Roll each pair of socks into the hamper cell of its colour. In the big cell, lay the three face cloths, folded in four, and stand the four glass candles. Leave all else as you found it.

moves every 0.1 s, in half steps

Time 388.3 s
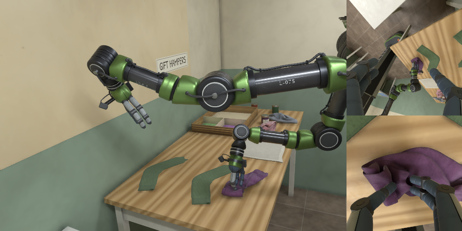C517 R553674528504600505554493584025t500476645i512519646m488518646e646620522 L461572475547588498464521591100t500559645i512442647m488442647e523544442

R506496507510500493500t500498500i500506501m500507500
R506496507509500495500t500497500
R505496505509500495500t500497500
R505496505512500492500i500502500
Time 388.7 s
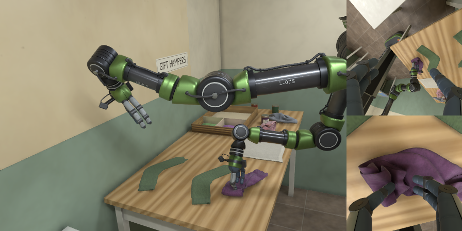C517 R554673529507599511554487583034t500473645i512525647m488525646e645619522 L461572475547588498464521591100t500559645i512442647m488442647e523544442

R502496501516500489500t500499500
R502494501520500488500
R502494499521500486500
R502494499521500488500
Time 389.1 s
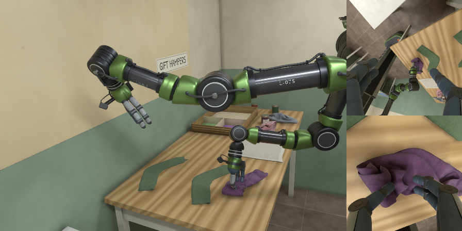C517 R554673529514597521553475581035t500473645i512525647m488525646e643619521 L461572475547588498464521591100t500559645i512442647m488442647e523544442

R502494499520500488500t500501500
hold
R502496499507500496500
Rt500501500
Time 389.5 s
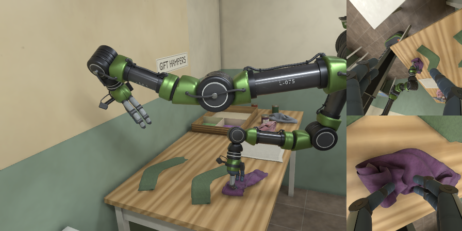C517 R554672529518594528551467579035t500473645i512525647m488525646e640618520 L461572475547588498464521591100t500559645i512442647m488442647e523544442

hold
hold
R503492503t500496500i500505500m500504500
R505484505t500490500i500511500m500510500
R510474512t500490500
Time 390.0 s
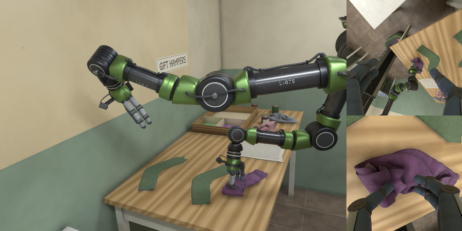C517 R554671530518594528551467579042t500470646i512529647m488529647e640618520 L461572475547588498464521591100t500559645i512442647m488442647e523544442

R513466515498500501500
R511462516491500505500m500503500
R507460510482500511500i500501500
R502464499477500515500
